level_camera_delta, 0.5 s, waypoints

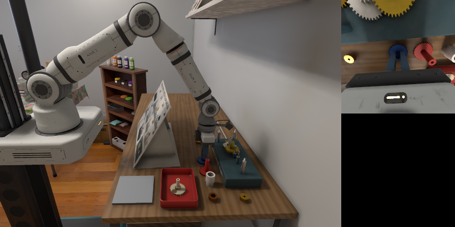R 146 493 711, 0 100 0, 1 0 -100, 11. Base. Camera 1324, 0 39 92, 100 -1 0

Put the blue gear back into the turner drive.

R528390490500500500489 B500500500
